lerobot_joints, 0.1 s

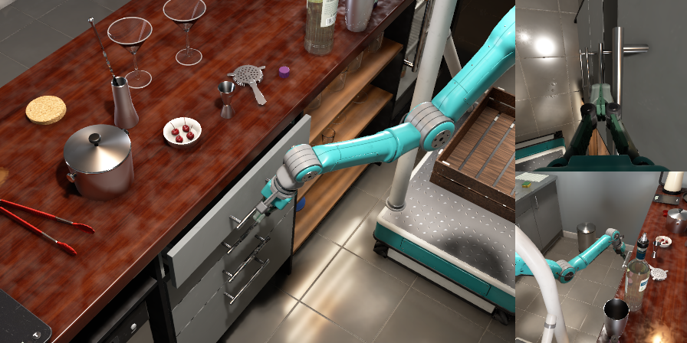R joints 25 38 66 -13 -82 -29, 990 -385 783, 24 -36 -90, 0 -93 37, 0. Camera 1880 252 2187, -54 -39 -75, -59 81 0
{"j1.pos": 25.5, "j2.pos": 38.3, "j3.pos": 66.2, "j4.pos": -12.9, "j5.pos": -82.3, "j6.pos": -29.1, "grip.pos": 0}

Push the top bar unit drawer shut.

{"j1.pos": 26.9, "j2.pos": 39.6, "j3.pos": 64.1, "j4.pos": -12.6, "j5.pos": -81.0, "j6.pos": -30.2, "grip.pos": 0}
